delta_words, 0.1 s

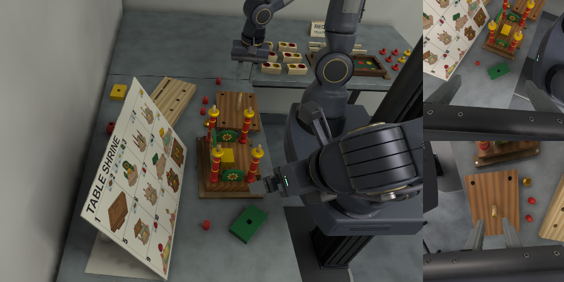R 168 611 884, 0 100 -2, -100 0 3, 30. L 177 462 359, -20 85 48, 93 0 37, 110. Base. Camera 1587, 7 72 69, 100 -10 0

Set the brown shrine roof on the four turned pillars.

R left 2 down 22 away 10 tipaway 1 ccw 2 L right 0 B500500500
